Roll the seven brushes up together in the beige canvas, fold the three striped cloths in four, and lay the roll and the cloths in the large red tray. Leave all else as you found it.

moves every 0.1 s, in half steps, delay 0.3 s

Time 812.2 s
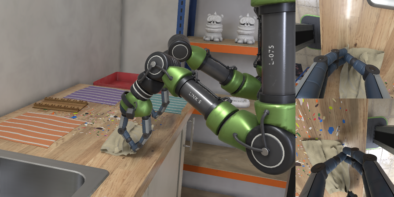C515 R510587526502600499595498470000t500496645i512504647m488504647e605564530 L495594474501600499403502526000t500506645i512497647m488497647e568563410

hold
hold
hold
hold
hold
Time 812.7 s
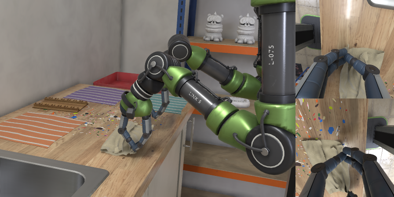C515 R510587526502600499595498470000t500496645i512504647m488504647e605564530 L495594474501600499403502526000t500506645i512497647m488497647e568563410

hold
hold
hold
L500494500
L498490500
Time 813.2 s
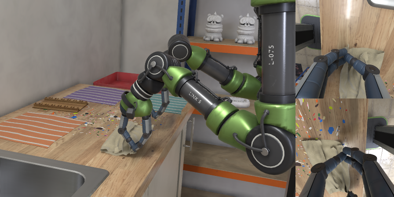C515 R510587526502600499595498470000t500496645i512504647m488504647e605564530 L495594474501600499403502526000t500506645i512497647m488497647e568563410

L496484500
L494480498
L492480499
L490478499500500498500
L488480499498500496500
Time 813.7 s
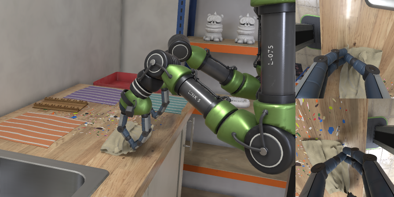C515 R510587526502600499595498470000t500496645i512504647m488504647e605564530 L494592474501600499403501526000t500506645i512497647m488497647e568563411

L486478499497500492500
L486480499497500492500
L486482499497500490500
L486486501497500492500
L488488501497500492500
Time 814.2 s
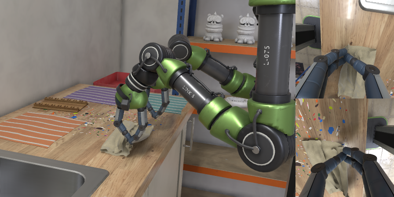C515 R510587526502600499595498470000t500496645i512504647m488504647e605564530 L492588473504600498404505526000t500506645i512497647m488497647e565564414

L492492501
hold
hold
hold
hold
